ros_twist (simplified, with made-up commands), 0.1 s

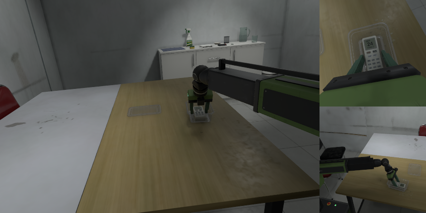R 270 -807 27, -7 -48 -88, -99 14 0, 62. Camera 517 174 459, -5 -93 -36, -99 8 -8

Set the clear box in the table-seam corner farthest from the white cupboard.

twist: {linear: {x: 0.000, y: 0.000, z: 0.042}, angular: {x: 0.00, y: 0.00, z: 0.00}}
gripper: {position: 0.062}
